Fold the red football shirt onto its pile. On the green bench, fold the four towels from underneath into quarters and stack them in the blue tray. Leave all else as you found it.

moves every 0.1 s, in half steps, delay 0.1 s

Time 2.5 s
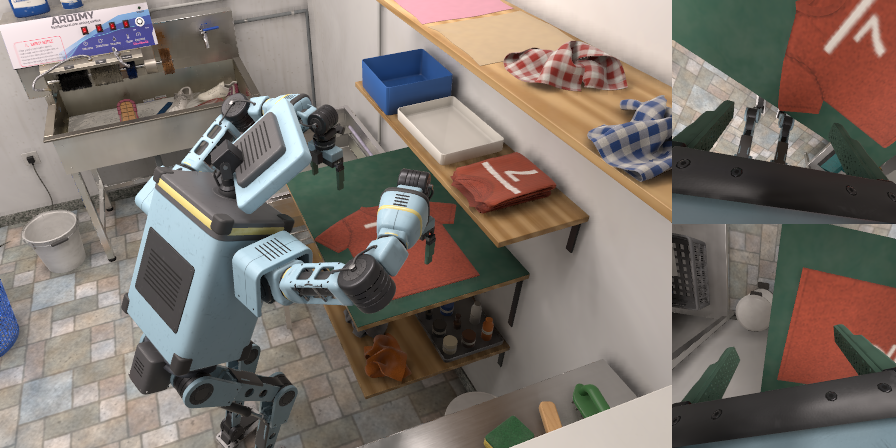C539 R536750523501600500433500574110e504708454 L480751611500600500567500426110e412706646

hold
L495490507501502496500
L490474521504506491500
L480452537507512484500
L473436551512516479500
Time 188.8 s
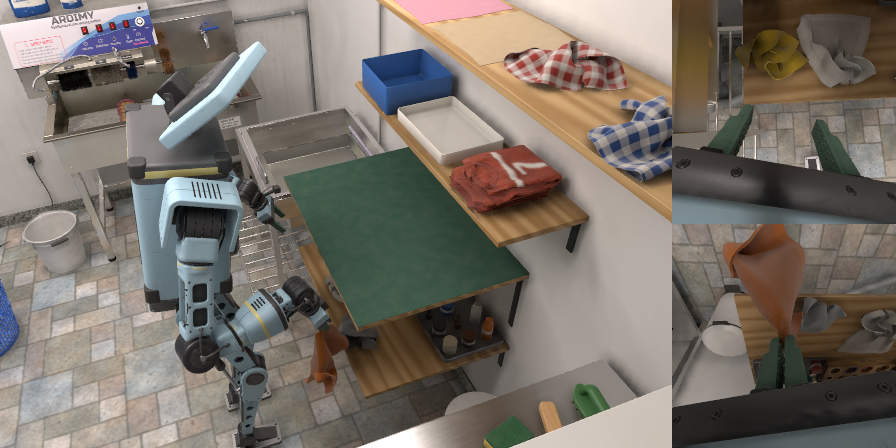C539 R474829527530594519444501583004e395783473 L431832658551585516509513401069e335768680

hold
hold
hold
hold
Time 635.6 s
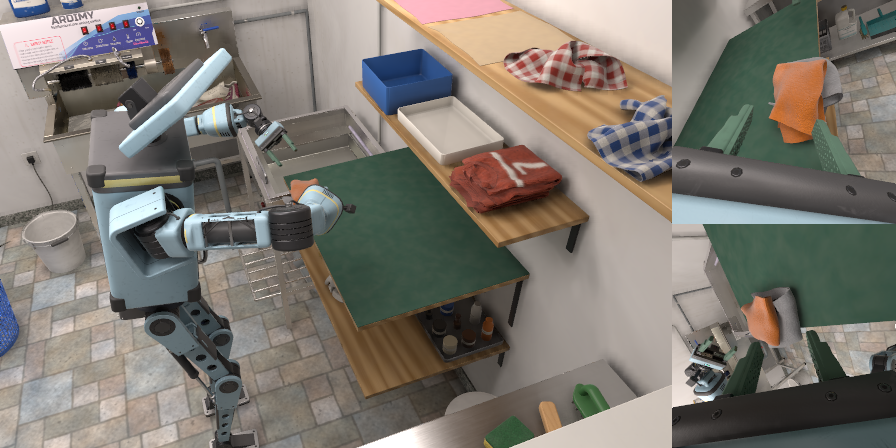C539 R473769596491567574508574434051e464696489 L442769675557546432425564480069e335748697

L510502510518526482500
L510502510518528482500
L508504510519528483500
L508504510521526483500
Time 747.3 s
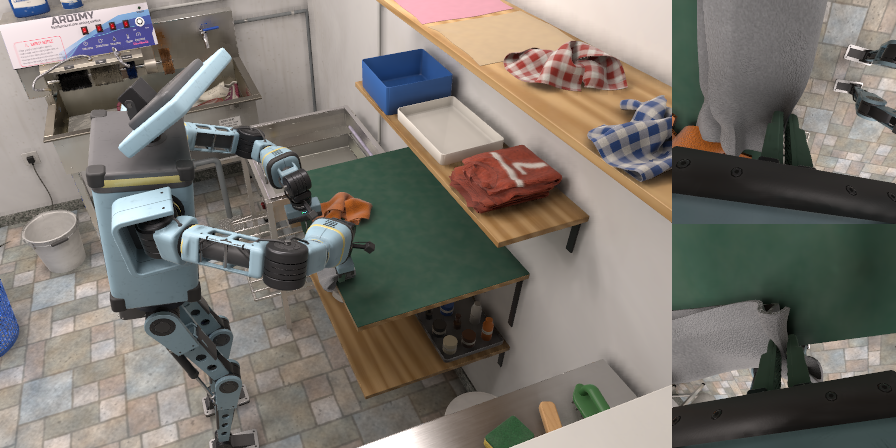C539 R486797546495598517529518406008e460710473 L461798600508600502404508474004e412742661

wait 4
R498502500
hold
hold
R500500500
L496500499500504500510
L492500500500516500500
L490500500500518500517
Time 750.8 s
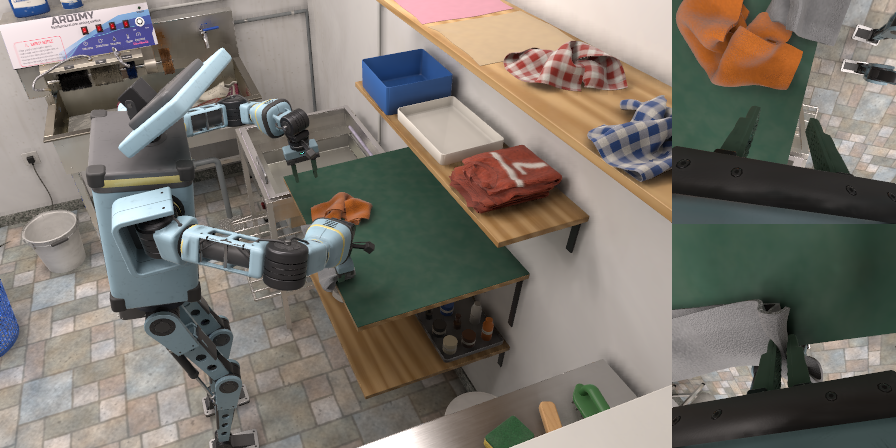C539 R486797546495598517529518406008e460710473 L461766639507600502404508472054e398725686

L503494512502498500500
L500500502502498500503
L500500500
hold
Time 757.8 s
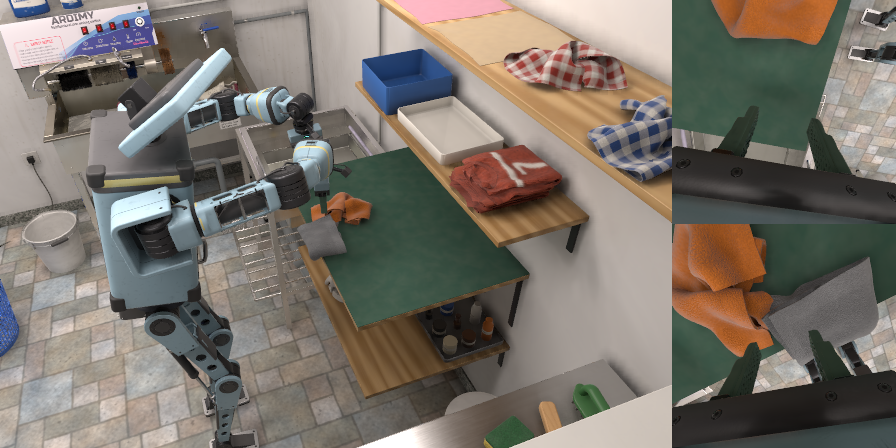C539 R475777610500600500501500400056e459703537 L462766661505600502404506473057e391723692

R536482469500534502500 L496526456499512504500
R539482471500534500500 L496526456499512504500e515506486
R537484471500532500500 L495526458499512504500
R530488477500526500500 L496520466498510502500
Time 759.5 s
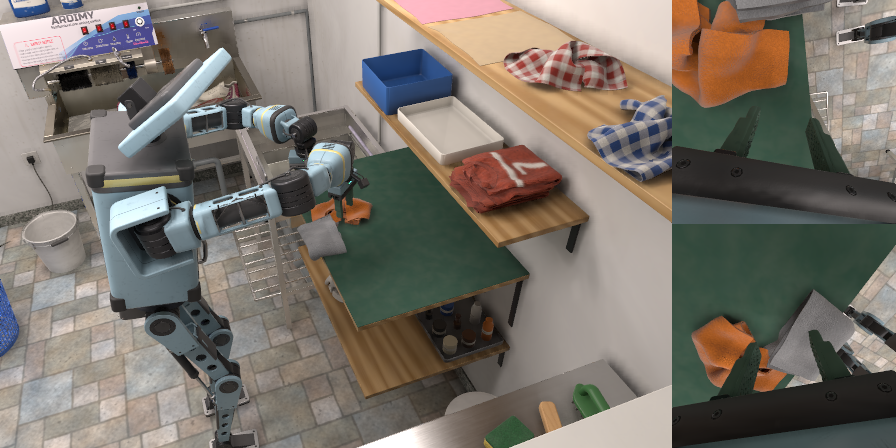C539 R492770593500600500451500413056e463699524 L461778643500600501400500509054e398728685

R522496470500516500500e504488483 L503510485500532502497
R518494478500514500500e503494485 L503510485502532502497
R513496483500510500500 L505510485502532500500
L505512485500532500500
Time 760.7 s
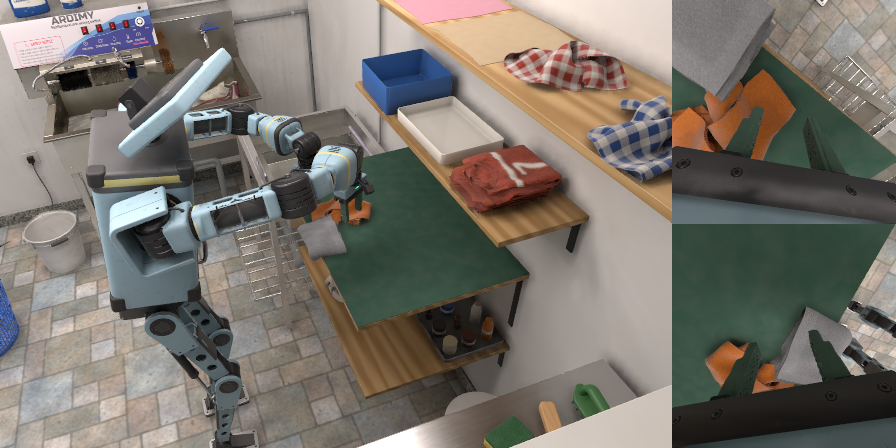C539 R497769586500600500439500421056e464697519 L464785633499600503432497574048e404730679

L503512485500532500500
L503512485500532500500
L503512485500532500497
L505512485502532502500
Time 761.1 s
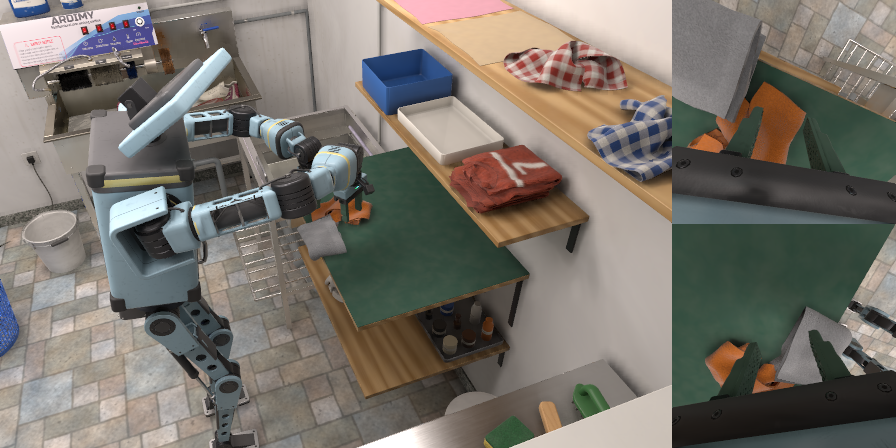C539 R497769586500600500439500421056e464697519 L465788629499600503452497588048e406730677

L505512485502532502500
L505514487500528500500
L504520489500524500500
L501534494500514500500
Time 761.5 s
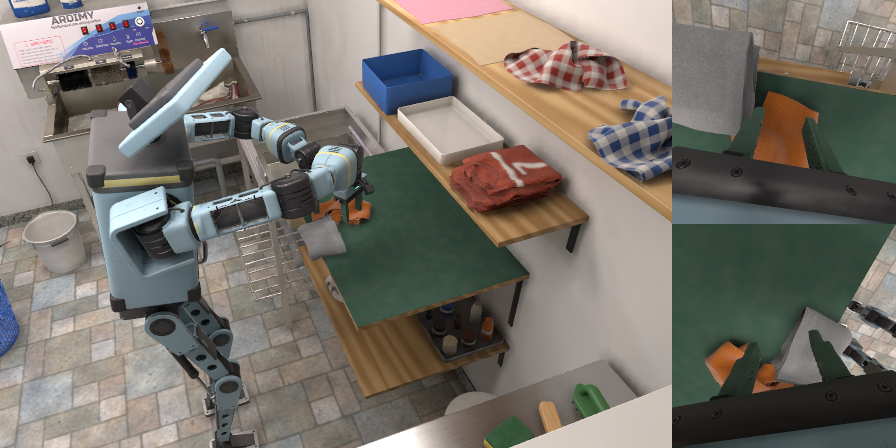C539 R497769586500600500439500421056e464697519 L466790626499600504474496596045e408731674

L500546498
L500542500
L500530500500500500496
L500516502
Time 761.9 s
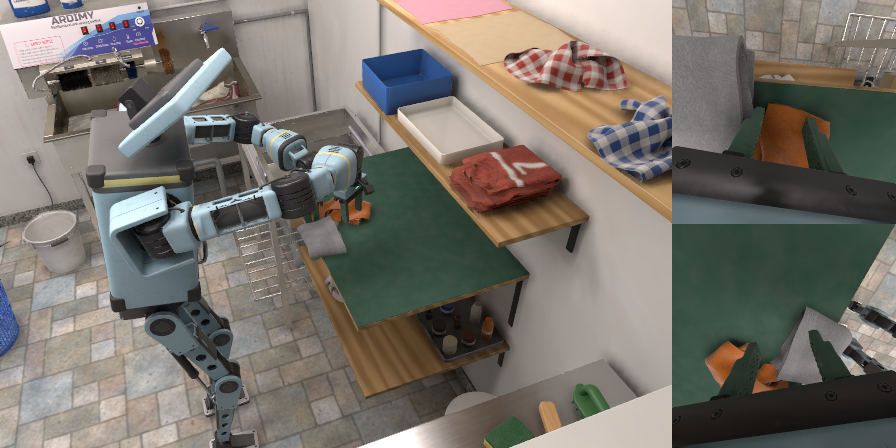C539 R497769586500600500439500421056e464697519 L466799625499600504480496598045e408734673

L499508504500500500492
L497506507
L497506507502500502496
L497506507
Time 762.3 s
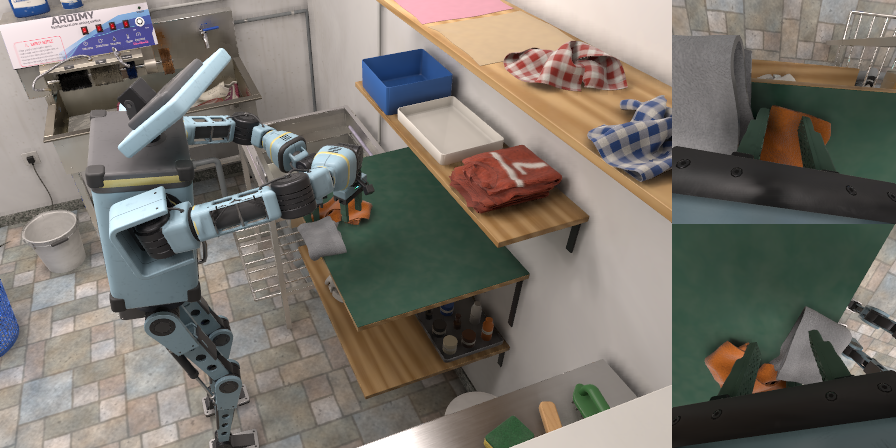C539 R497769586500600500439500421056e463697519 L466800626500600504480496598035e408735673

L497506507502500502496
L498506509
L498504509500500502495
L498504511502498502500
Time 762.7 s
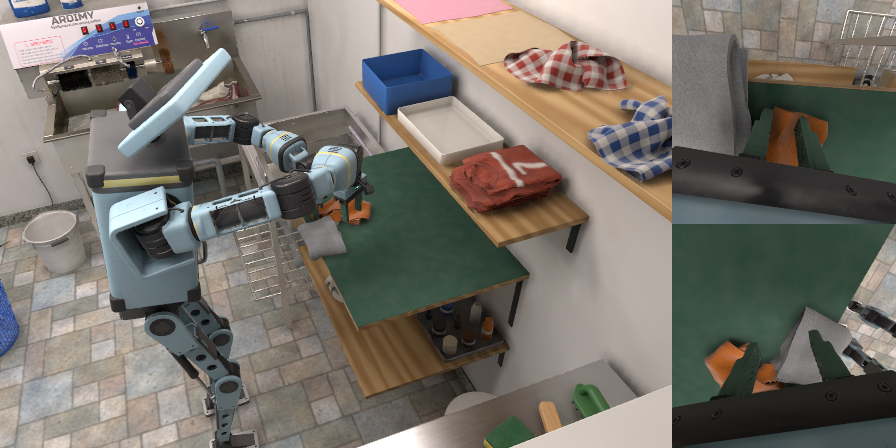C539 R497769586500600500439500421056e464697519 L466800626500600506481494598027e408735673

L498506509502498502496
L498504509
L498504509502500502495
L496504511504500501500
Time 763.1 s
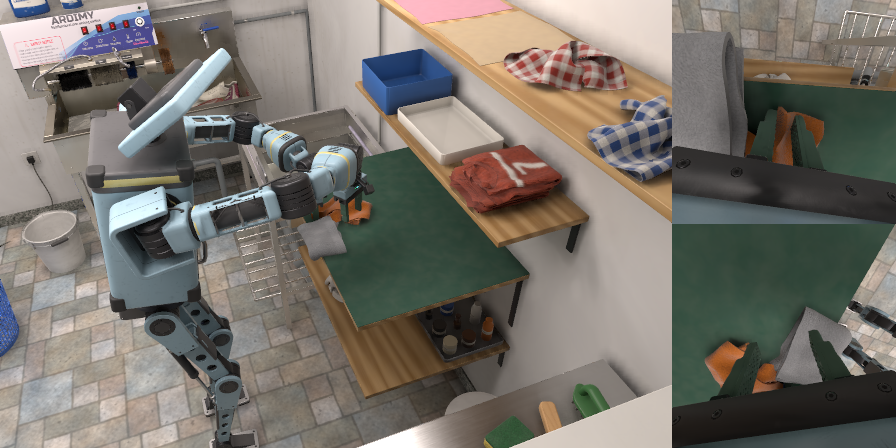C539 R497769586500600500439500421056e464697519 L466800627499600506480493598018e408735673

L498504509504500501493
L496504511504498501493
L498504511
hold
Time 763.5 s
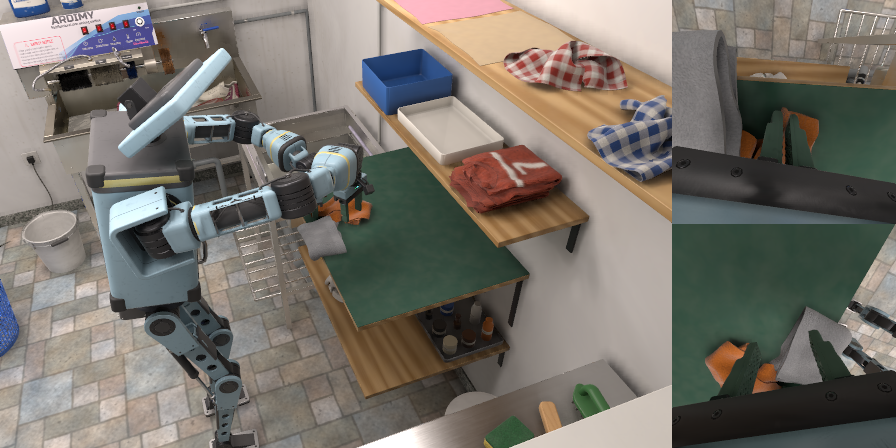C539 R497769586500600500439500421056e464697519 L465800629499600509480491598005e408734673

hold
L497496507
L497484507
L499468504500500500500
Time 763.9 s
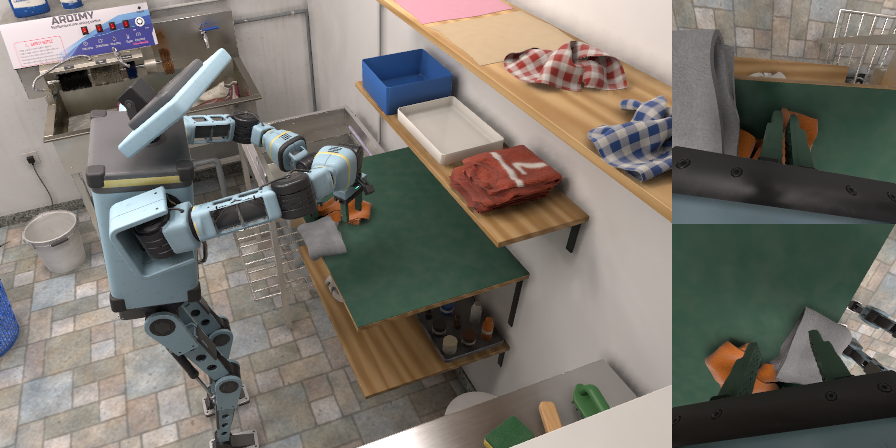C539 R497769586500600500439500421056e464697519 L465799630499600509480491598005e407734674

L500460500
L500474498
hold
hold
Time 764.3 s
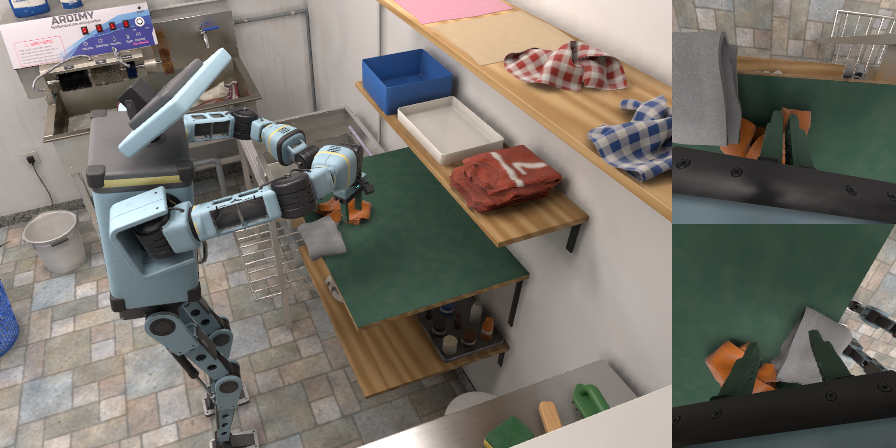C539 R497769586500600500439500421056e464697519 L465793630499600509480491598005e407731675

hold
R502502498504496499500 L504488501500504500500
R505506495510490498500 L508476500498510500500
R508510492516482496500 L513462501496514501500
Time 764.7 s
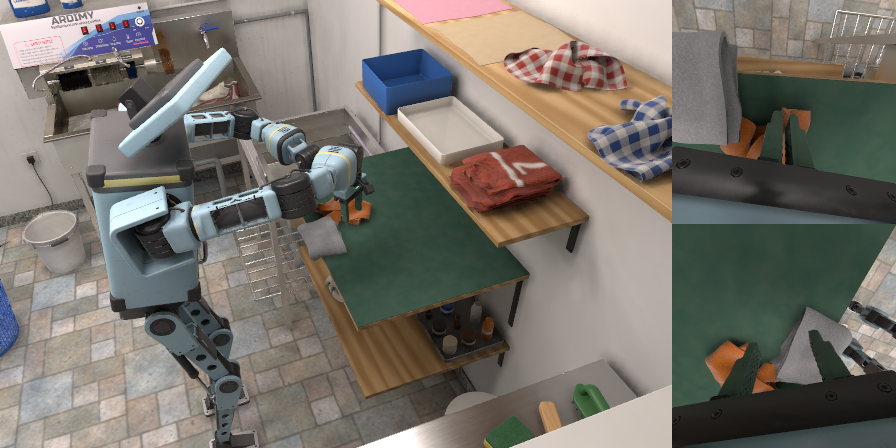C539 R497769586500600501440501420056e464697518 L465792630499600509481491598005e408731675

R510514492520478496500 L515456503494518501500
R512514491521476495500 L517448504494520499500
R512514489521476495500 L517450502494522499500
R510514490521476495500 L517448502496522499500
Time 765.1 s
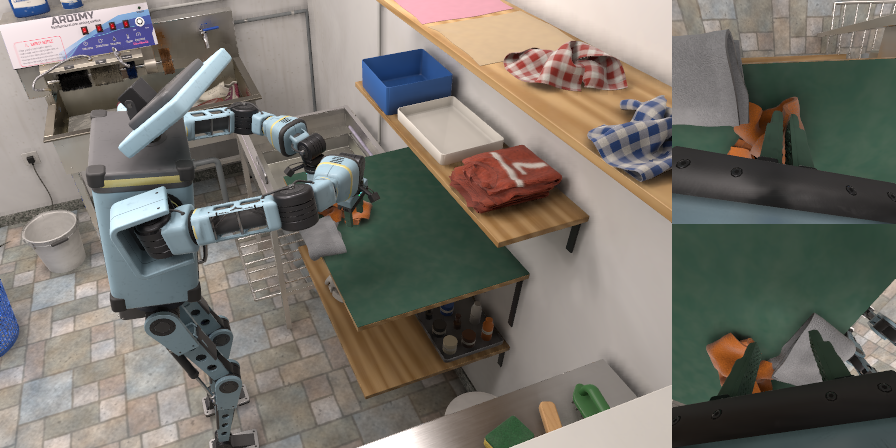C539 R500772585502599515453514413056e465699509 L468783631499600505494495600005e408726676

R510514490521476495500 L516450500496522499500
R510514490521474495500 L518448500496522499500
R510514490521474495500 L519452502496524501500
R510512490521476495500 L521452501500528500500
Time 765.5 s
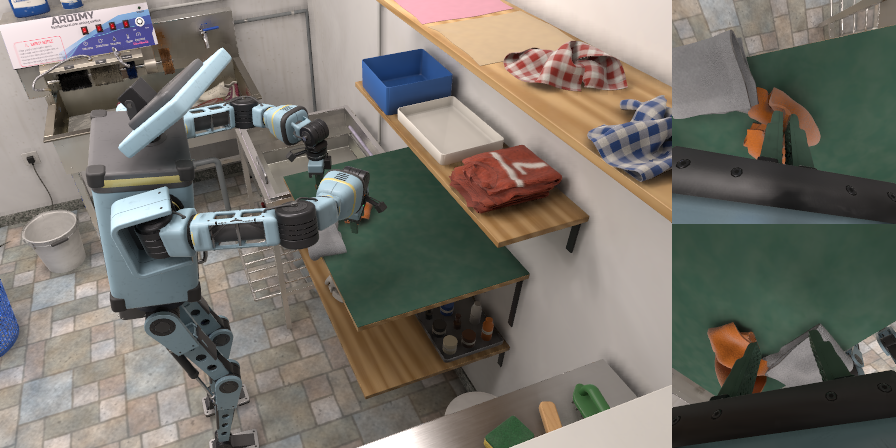C539 R502775582501595531471530409056e466705499 L472772631501600502510498599005e410721675

R510512490521476495500 L523452501502532498500
R510512490521476495500 L525450501501534496500
R508514490521476495500 L525452501503534495500
R508512490521476495500 L525454501503534497500
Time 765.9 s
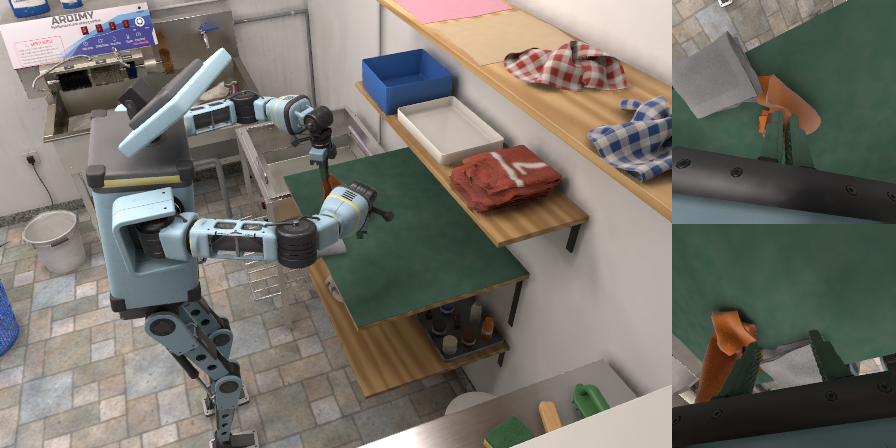C539 R504777580498589546489546412056e465712491 L477761631502600501533498594005e412715673

R510512488521476495500 L524454499503534497500
R508512488521476495500 L522454499503534497500
R508512488521476495500 L522456499503532497500
R506510490518480496500 L518462500502526498500
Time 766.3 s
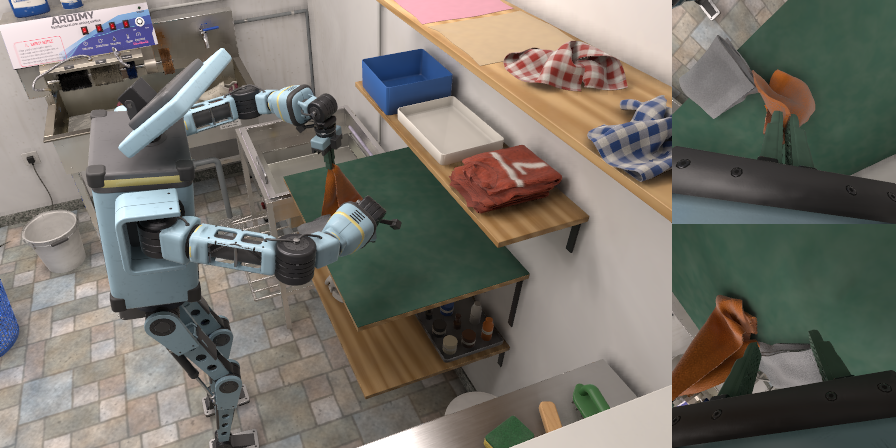C539 R505780578491580559506559420056e463720486 L482751631505600502556495583005e415709670

R503508493512486497500 L515474501502520498500
R502504498506492499500 L508486500
R500502500502498500500
hold
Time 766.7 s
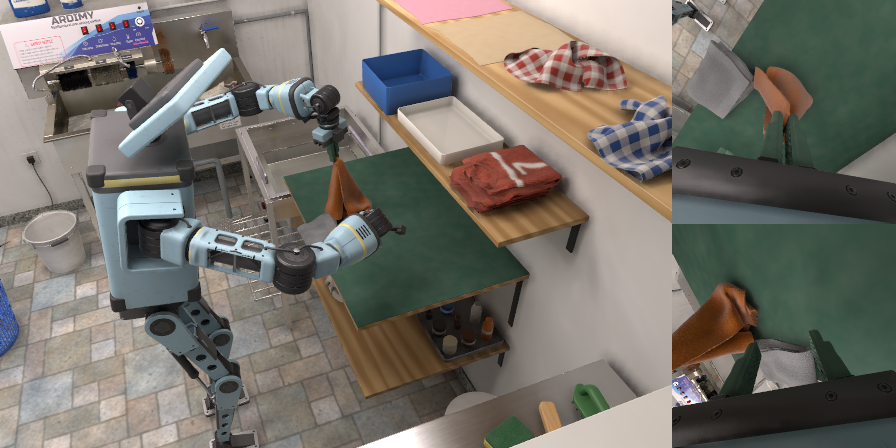C539 R506781576486574565516567427056e462725486 L486745631507600503567493574005e416705667

R500500500
L500500500500502500500
hold
hold
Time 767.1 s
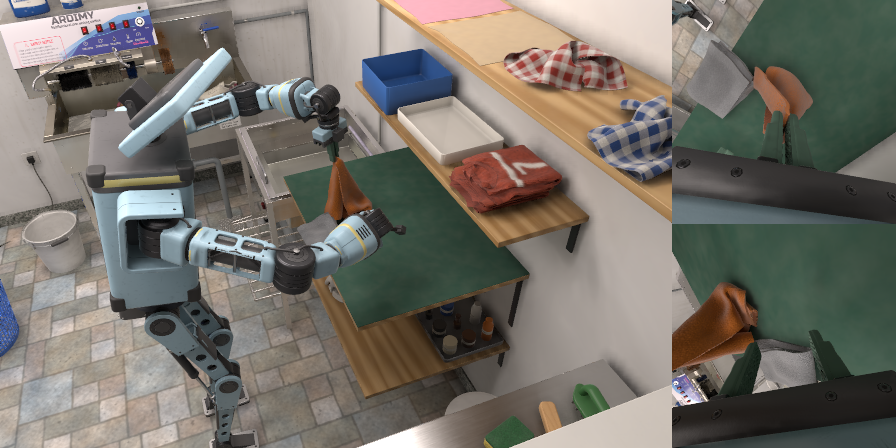C539 R506781576486574565516567427056e462725486 L486745631507600503568493573005e416705667

hold
hold
hold
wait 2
L490502502500496498500
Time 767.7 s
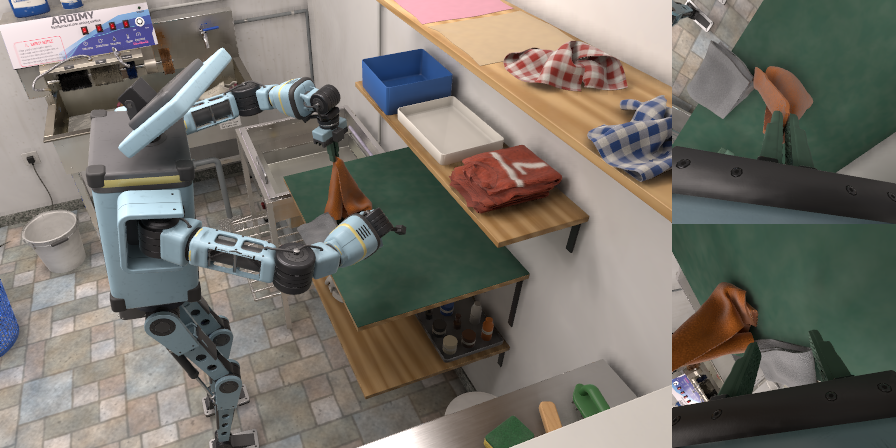C539 R506781576486574565516567427056e462725486 L486744631507600503568493573005e416705667

L479506505500492498500
L467508509498490498500
L459510511498488498500
L457512510500486498500
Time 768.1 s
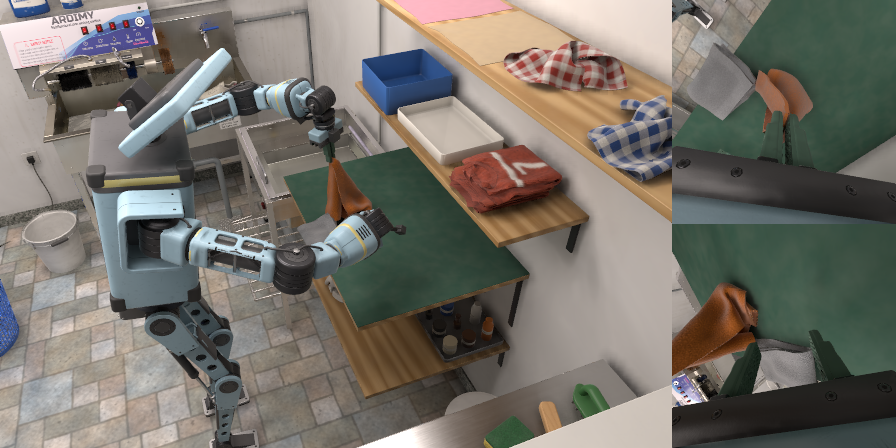C539 R506781576486574565516567427056e462725486 L481746632508600502564493577005e414706672

L455512510500484498500
L455512510500484498500
L455512510500484498500
L457514510500486498500
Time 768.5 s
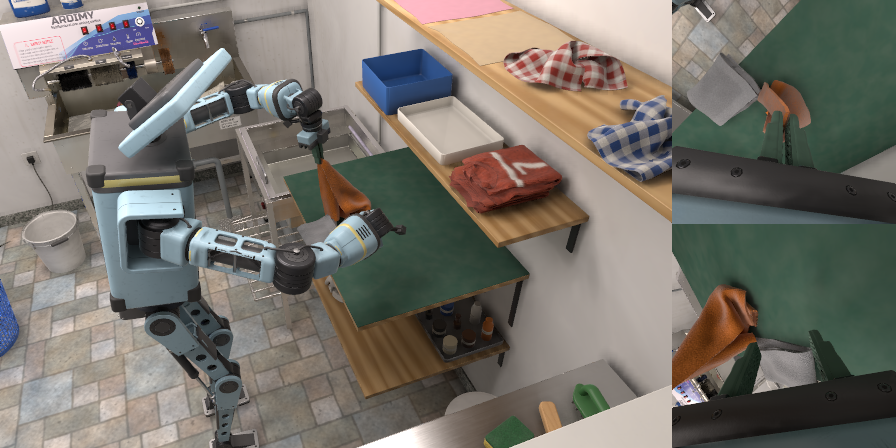C539 R506781576486574565516567427056e462725486 L472748634510599503555492583005e407709679

L459516509498486498500
L461518507498486498500e473504527
L461522507500486498500
L462524506500488498500
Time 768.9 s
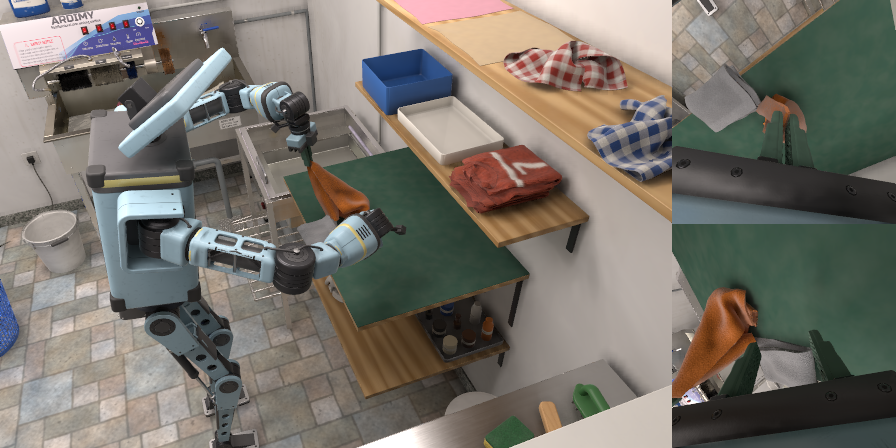C539 R506781576486574565516567427056e462725486 L463752636511599503545492589005e401711686

L462526504499488496500
L462528504499486496500
L464530506500486498500
L464528506500488498500
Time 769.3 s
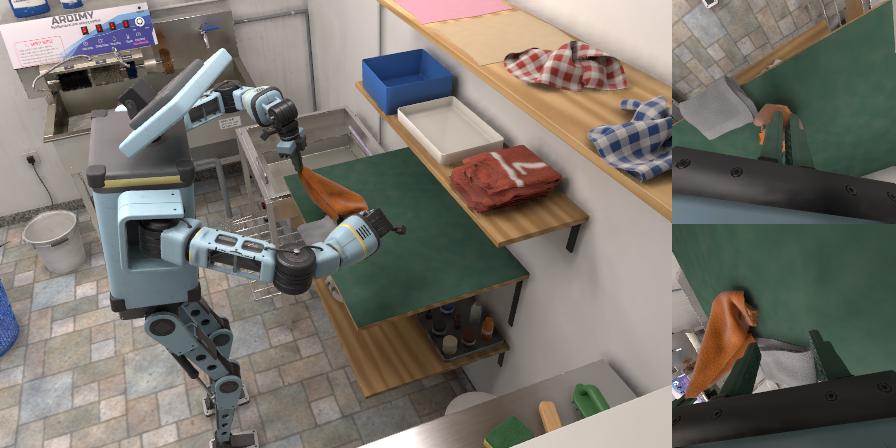C539 R506781576486574565516567427056e462725485 L455757637514599504536491593005e395714691

L464530506499488496500
L464528506497486497500
L464528506497488497500
L470522505500490498500
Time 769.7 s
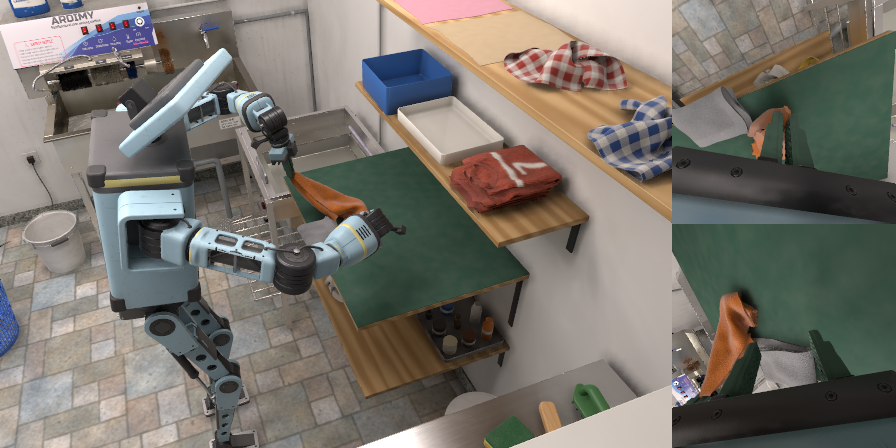C539 R506781576486574565516567427056e462725485 L447764639515599505527491596005e389717695

L478516503500492498500
hold
L498502500
hold
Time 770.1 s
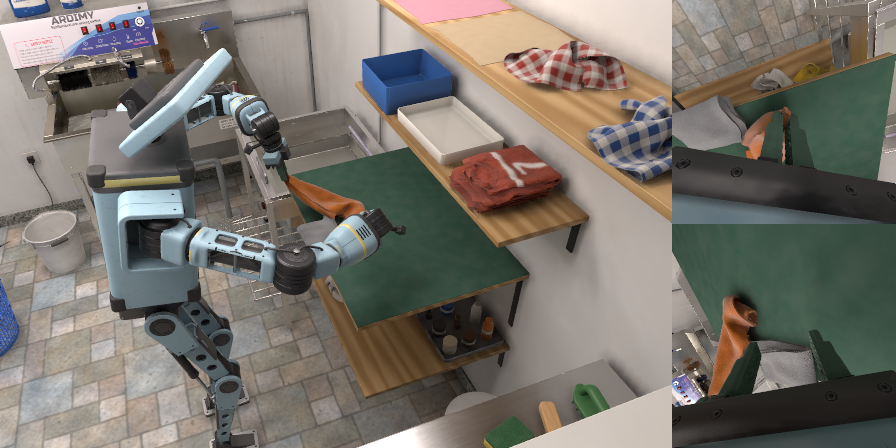C539 R506781576486574565516567427056e462725485 L442767639517598505521491597005e385719697

hold
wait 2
R496500511503498497500
R493500522507496494500
R489502535511496493500
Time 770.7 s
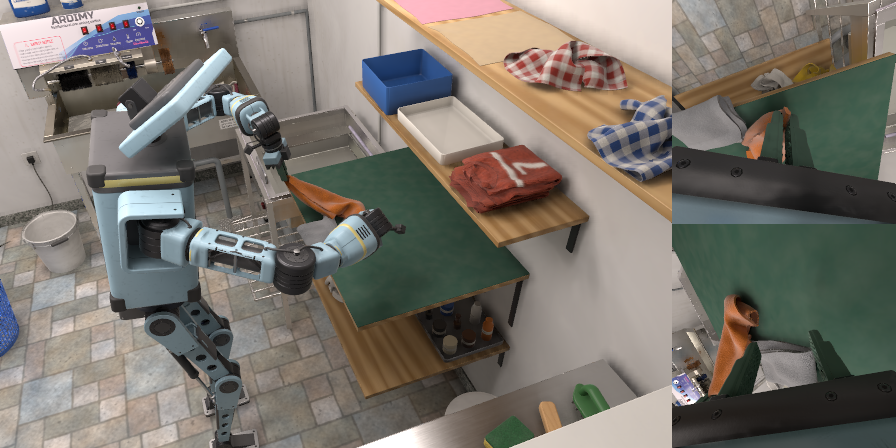C539 R506781578486573566517568429056e462726486 L442767639517598505521491597005e385719697

R487502544514494491500
R486502548516494488500
R486502548516494488500
R486502548516492488500
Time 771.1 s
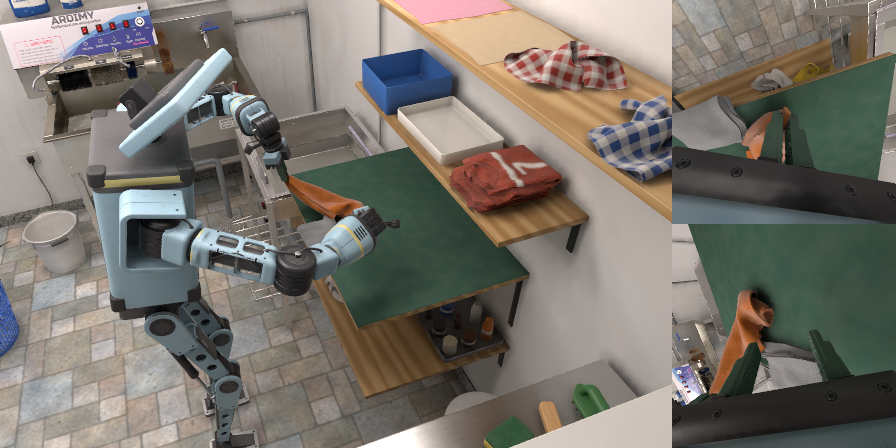C539 R503782587488567573525573437056e462729488 L442767639517598505521491597005e385719697

R486504548516492490500
R486504548516494490500
R486506548516494488500
R488508546515496486500
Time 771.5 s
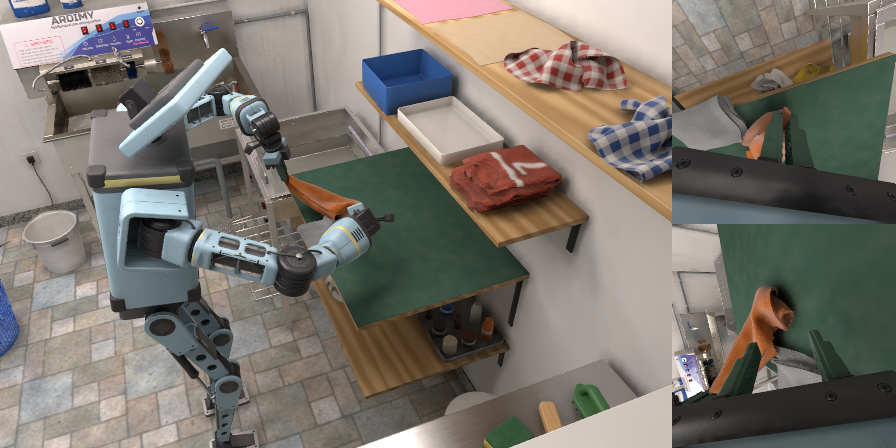C539 R500783598489559580535578448056e461735493 L442767639517598505521491597005e385719697

R490512545515496486500
R488514546515496486500
R489514543515498486500
R492512537512498489500
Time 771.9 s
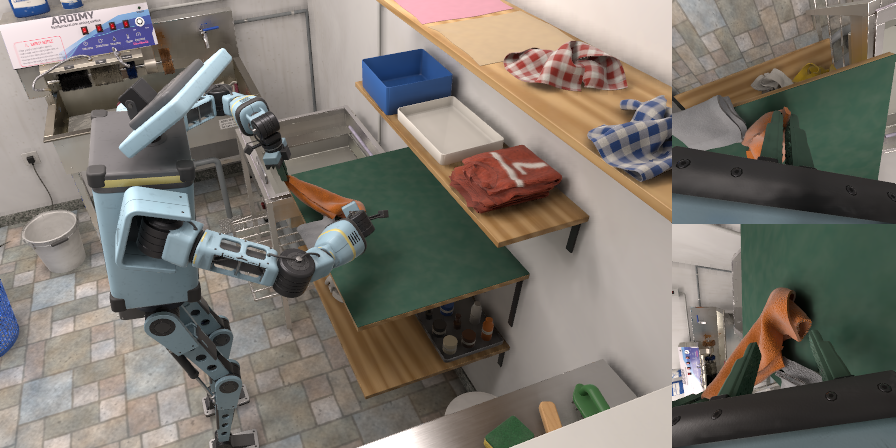C539 R498785608492550586544579458056e459741498 L442767639517598505521491597005e385719697

R496510526508498492500
R497504513
hold
hold
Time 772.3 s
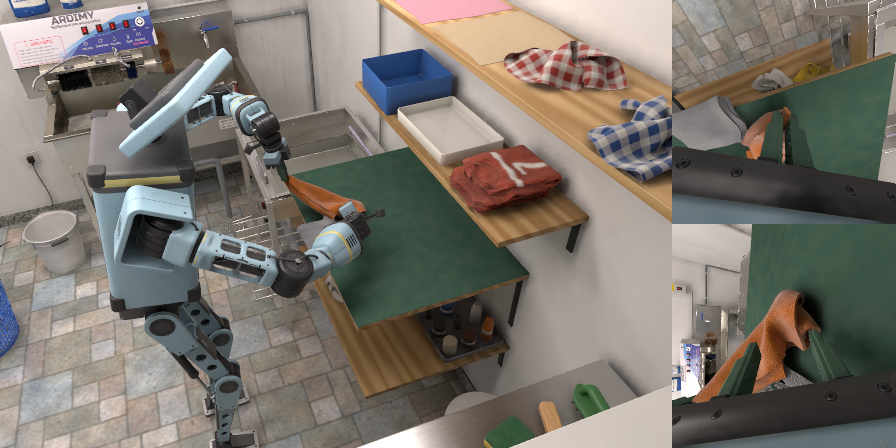C539 R497787612493546589549579463056e457746502 L442767639517598505521491597005e385719697

hold
R499500504
R498502509
R499502515
R500502516
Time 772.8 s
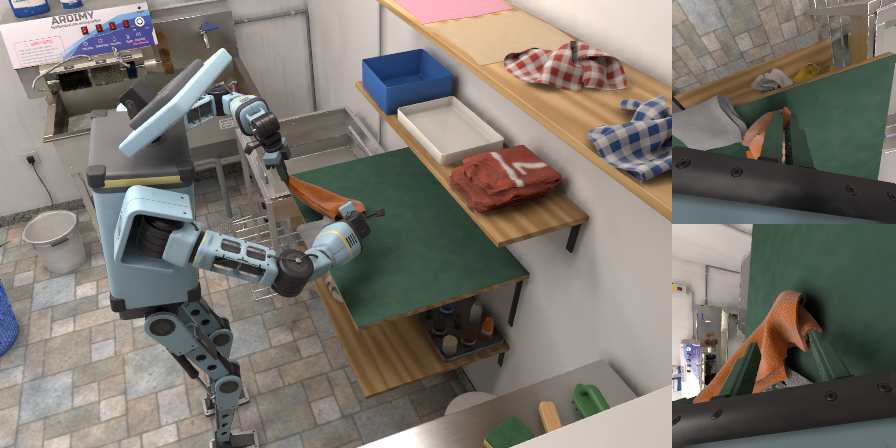C539 R497787613493546589549579463056e457746503 L442767639517598505521491597005e385719697

R498504519
R498506519
R498508517
R498506517
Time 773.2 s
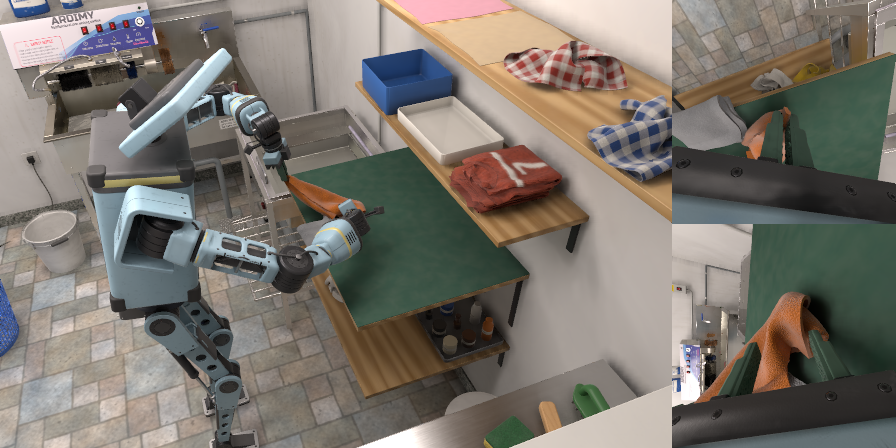C539 R496788617493546589549579463056e457746507 L442767639517598505521491597005e385719697

R496506517
R498506517
R497506515
R496504511
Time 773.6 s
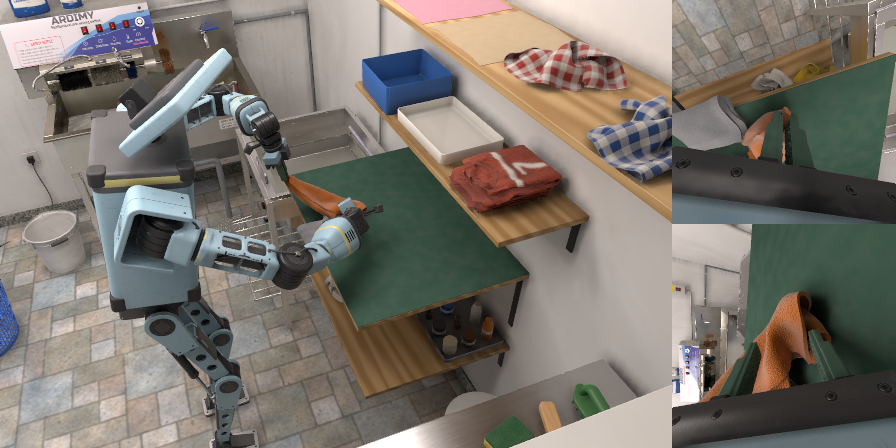C539 R496789621493546589549579463056e457747511 L442767639517598505521491597005e385719697

hold
hold
hold
R500502502500500502494
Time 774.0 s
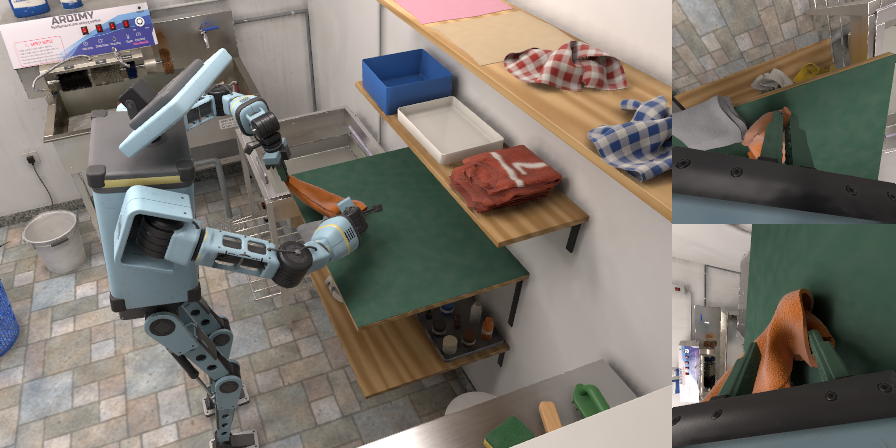C539 R496790622493546589549579463056e456747512 L442767639517598505521491597005e385719697

R499504504500500502489
R497504505498500502500
R497504505498500502495
R499504504498500502500
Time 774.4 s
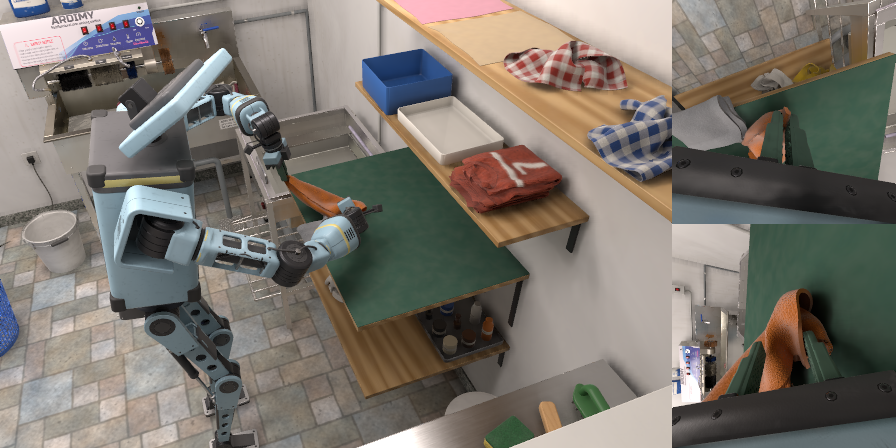C539 R495790623493546588547580462040e456747513 L442767639517598505521491597005e385719697

R498506502
R500502502500500502500
hold
hold
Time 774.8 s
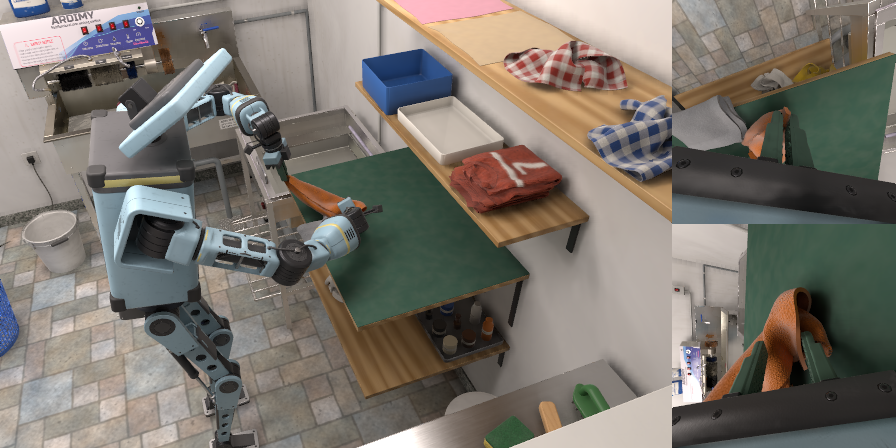C539 R495791624492546588546580462040e456748514 L442767639517598505521491597005e385719697

hold
R500504500496502499490
R502506498494504499490
R505504497493504497490
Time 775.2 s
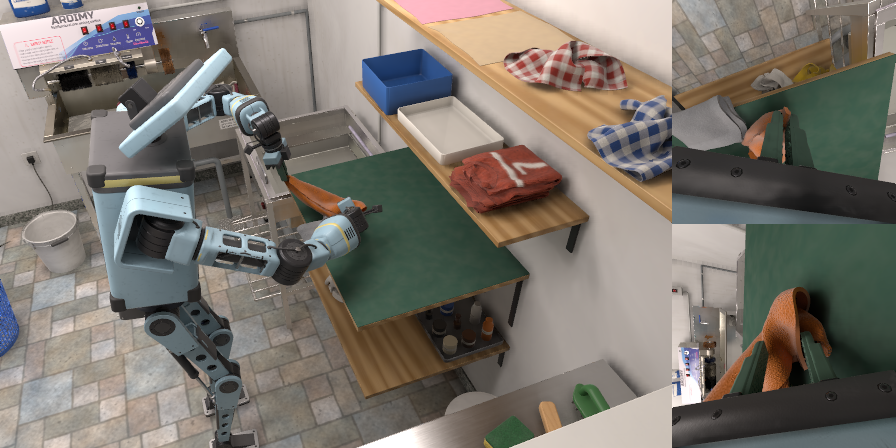C539 R495792624493548587546579460032e456747515 L442767639517598505521491597005e385719697

R505506497493502497490
R506504499493502497490
R505506497493504497487
R505504497493504497500
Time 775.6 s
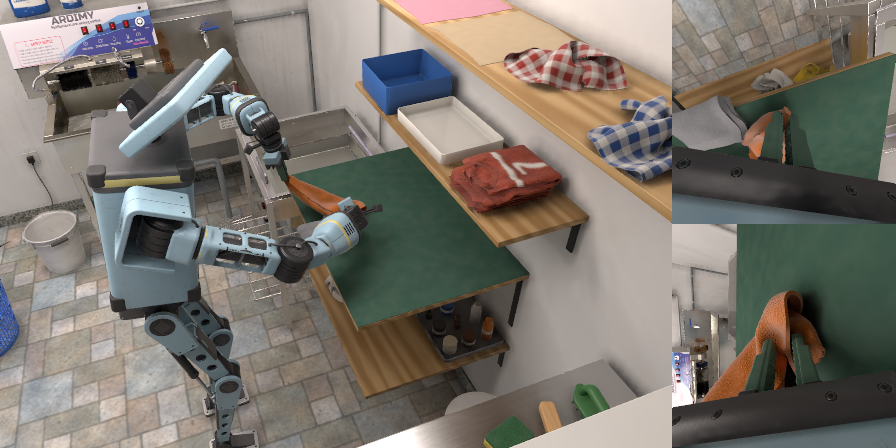C539 R496793623496552585546576455013e457745514 L442767639517598505521491597005e385719697

R505504497493502497497
R502502498
R500502500498500500504
hold
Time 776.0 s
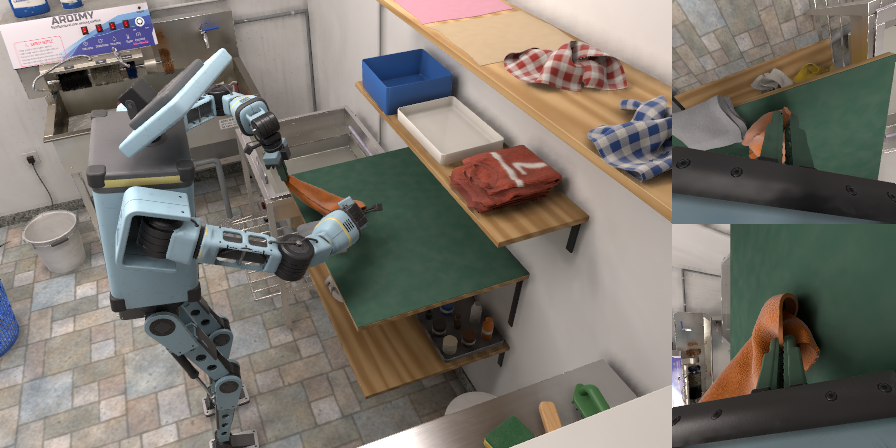C539 R497794622498555583547574452003e458743514 L442767639517598505521491597005e385719697

R500498500500500500495
hold
hold
hold
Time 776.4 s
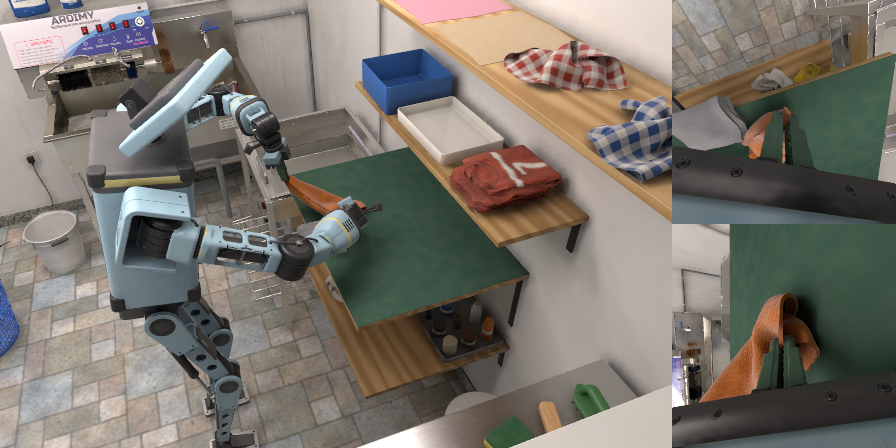C539 R497793622497556583547574452003e458743514 L442767639517598505521491597005e385719697

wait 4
R501494496499502504500 L504496499500502502500
R502486491498502511500 L508490498500506502500
R507478484498504517500 L513484495501508504500
R508472482499504521500 L515482495501510504500
